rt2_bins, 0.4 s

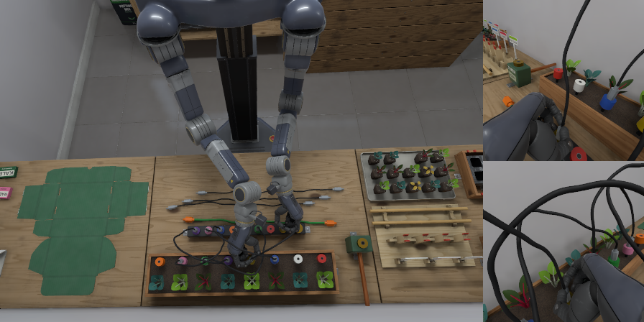R 711 36 128, 57 43 -70, 61 -79 1, 0, tips 19 35 105, 19 54 107, 6 44 71, -9 41 64, -22 39 58. L 601 149 63, 61 -38 -70, -54 -84 -1, 0, tips 20 -38 105, 19 -57 106, 6 -44 69, -10 -40 62, -21 -39 56. Base. Camera 760 55 1143, -37 -4 -93, 2 100 -5

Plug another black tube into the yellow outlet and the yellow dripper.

0 129 129 134 128 128 128 216 128 122 129 127 137 128 128 128 130 128 128 130 127 128 129 129 128 134 128 128 128 214 127 144 133 126 115 131 128 128 131 128 128 132 127 128 131 128 128 128
